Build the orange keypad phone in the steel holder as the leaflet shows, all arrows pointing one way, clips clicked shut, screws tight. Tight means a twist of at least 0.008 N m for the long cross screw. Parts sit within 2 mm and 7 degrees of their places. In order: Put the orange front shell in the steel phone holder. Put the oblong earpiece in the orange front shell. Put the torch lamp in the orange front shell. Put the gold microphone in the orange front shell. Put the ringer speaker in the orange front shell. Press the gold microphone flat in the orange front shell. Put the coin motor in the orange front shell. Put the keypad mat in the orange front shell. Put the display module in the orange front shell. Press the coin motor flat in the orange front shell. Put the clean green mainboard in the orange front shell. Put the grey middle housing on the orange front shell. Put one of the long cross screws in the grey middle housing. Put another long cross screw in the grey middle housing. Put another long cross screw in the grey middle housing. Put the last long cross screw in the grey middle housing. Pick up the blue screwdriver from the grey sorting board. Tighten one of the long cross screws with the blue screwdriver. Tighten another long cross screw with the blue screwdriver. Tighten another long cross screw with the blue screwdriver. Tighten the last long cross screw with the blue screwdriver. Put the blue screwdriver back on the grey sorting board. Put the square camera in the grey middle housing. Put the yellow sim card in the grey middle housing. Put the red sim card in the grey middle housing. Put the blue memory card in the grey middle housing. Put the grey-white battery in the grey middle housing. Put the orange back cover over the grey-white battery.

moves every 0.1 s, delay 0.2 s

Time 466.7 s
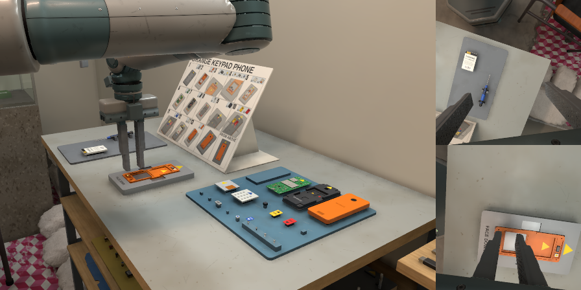C519 R448597473500600500583500555025e509508418 L387544547500600500413500549128e303480541

R496506497
R498504498
R499503499
hold
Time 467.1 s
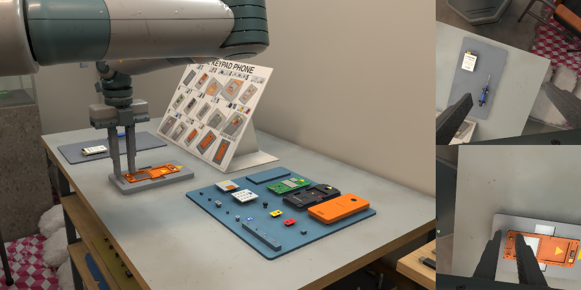C519 R444599470500600500583500555025e509510420 L387544547500600500413500549128e303480541

R499500499
hold
hold
R499499499
R498499498
